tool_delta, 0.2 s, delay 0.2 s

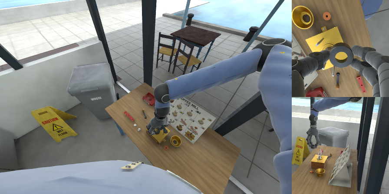R 76 707 289, -2 100 0, -95 -2 -33, 41, tips 0 -32 176, 15 31 178, -15 31 178. Camera 947, 0 77 64, 100 0 0

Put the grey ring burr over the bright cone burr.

R454460509500501451485t500512497i500490498m500490498
